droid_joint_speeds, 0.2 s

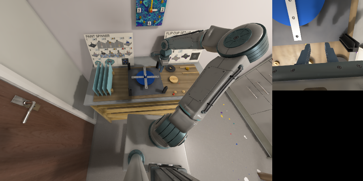R joints 44 42 58 106 -42 57 -66, 550 -23 95, 0 0 -100, 99 12 0, 35. Torso joints 514. Base. Camera -9 153 660, 51 3 -86, 5 -100 0

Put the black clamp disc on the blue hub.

[0.05, 0.29, -0.13, -0.59, -0.05, 0.27, -0.53, 0.68, 0.000, 0.000, 0.000, 0.00]
